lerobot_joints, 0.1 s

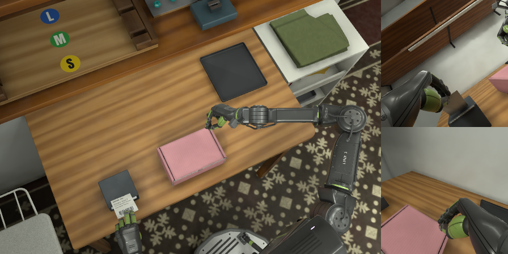R joints 114 58 -122 107 -103 34 -106, 548 -194 162, 5 49 -87, 99 -10 0, 0, tips 15 42 124, 24 50 126, 6 50 124, -10 41 61, -22 40 55. L joints 68 83 -98 125 -69 -33 141, 484 241 156, 75 -35 -56, -51 24 -83, 0, tips 15 -42 123, 23 -53 125, 7 -52 125, -10 -40 59, -21 -40 53. Torso joints 387. Base. Camera 241 292 1526, 24 -29 -93, -66 -75 6
{"right_j1.pos": 114.2, "right_j2.pos": 57.5, "right_j3.pos": -121.5, "right_j4.pos": 106.5, "right_j5.pos": -103.3, "right_j6.pos": 33.5, "right_j7.pos": -105.5, "right_grip.pos": 0, "right_thumb_x.pos": 15.1, "right_thumb_y.pos": 41.8, "right_thumb_z.pos": 123.7, "right_index_x.pos": 23.6, "right_index_y.pos": 50.5, "right_index_z.pos": 125.6, "right_middle_x.pos": 5.9, "right_middle_y.pos": 50.3, "right_middle_z.pos": 124.5, "right_ring_x.pos": -10.2, "right_ring_y.pos": 41.1, "right_ring_z.pos": 60.8, "right_little_x.pos": -21.6, "right_little_y.pos": 40.2, "right_little_z.pos": 54.8, "left_j1.pos": 67.7, "left_j2.pos": 82.6, "left_j3.pos": -98.3, "left_j4.pos": 125.2, "left_j5.pos": -68.6, "left_j6.pos": -33.3, "left_j7.pos": 141.1, "left_grip.pos": 0, "left_thumb_x.pos": 15.3, "left_thumb_y.pos": -41.6, "left_thumb_z.pos": 123.4, "left_index_x.pos": 22.9, "left_index_y.pos": -52.6, "left_index_z.pos": 125.0, "left_middle_x.pos": 6.6, "left_middle_y.pos": -52.3, "left_middle_z.pos": 124.8, "left_ring_x.pos": -9.6, "left_ring_y.pos": -40.2, "left_ring_z.pos": 58.7, "left_little_x.pos": -21.3, "left_little_y.pos": -40.2, "left_little_z.pos": 53.1, "t1.pos": 387.4, "forward.pos": 0.0, "left.pos": 0.0, "turn_left.pos": 0.0}

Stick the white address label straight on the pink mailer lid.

{"right_j1.pos": 114.2, "right_j2.pos": 57.5, "right_j3.pos": -121.5, "right_j4.pos": 106.5, "right_j5.pos": -103.3, "right_j6.pos": 33.5, "right_j7.pos": -105.5, "right_grip.pos": 0, "right_thumb_x.pos": 15.5, "right_thumb_y.pos": 44.1, "right_thumb_z.pos": 122.8, "right_index_x.pos": 22.9, "right_index_y.pos": 48.4, "right_index_z.pos": 124.9, "right_middle_x.pos": 5.8, "right_middle_y.pos": 49.0, "right_middle_z.pos": 124.5, "right_ring_x.pos": -10.3, "right_ring_y.pos": 41.2, "right_ring_z.pos": 60.9, "right_little_x.pos": -21.1, "right_little_y.pos": 40.2, "right_little_z.pos": 54.8, "left_j1.pos": 69.1, "left_j2.pos": 85.0, "left_j3.pos": -96.7, "left_j4.pos": 127.8, "left_j5.pos": -65.4, "left_j6.pos": -31.0, "left_j7.pos": 139.3, "left_grip.pos": 0, "left_thumb_x.pos": 16.2, "left_thumb_y.pos": -52.2, "left_thumb_z.pos": 119.6, "left_index_x.pos": 22.0, "left_index_y.pos": -47.0, "left_index_z.pos": 122.9, "left_middle_x.pos": 5.9, "left_middle_y.pos": -46.5, "left_middle_z.pos": 121.8, "left_ring_x.pos": -9.6, "left_ring_y.pos": -40.7, "left_ring_z.pos": 57.5, "left_little_x.pos": -21.0, "left_little_y.pos": -40.5, "left_little_z.pos": 52.5, "t1.pos": 387.4, "forward.pos": 0.1, "left.pos": -0.2, "turn_left.pos": 0.0}
